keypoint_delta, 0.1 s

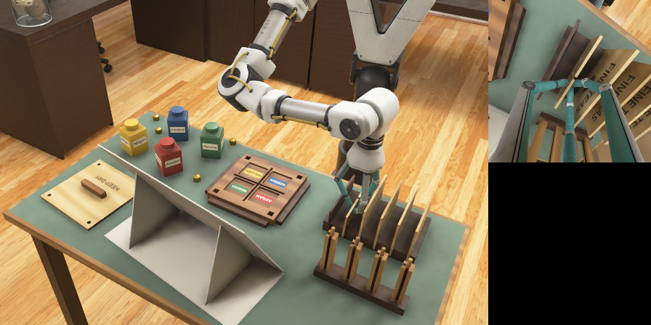R 280 828 854, 0 100 0, 86 0 -51, 0, tips 0 -9 199, 3 4 199, -4 4 199. Base. Camera 1691, 0 62 78, 100 0 0

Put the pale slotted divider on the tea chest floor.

R500474500481500512519500490t500519492i478486488m523486488 B500500500
